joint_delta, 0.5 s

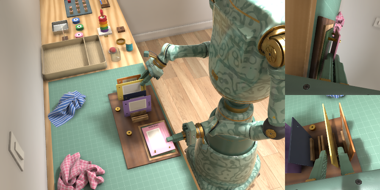R joints -9 1 -8 118 14 -72 29, 435 -207 104, 70 0 -71, 0 -100 -1, 24. L joints 0 20 -55 81 -76 -64 47, 402 135 34, 100 1 -10, 10 0 100, 2. Torso joints 413. Base. Camera 678 912 1125, -15 -70 -70, -96 26 -5

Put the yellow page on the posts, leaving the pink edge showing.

R505492504528515459502476 L499500499500499499501510
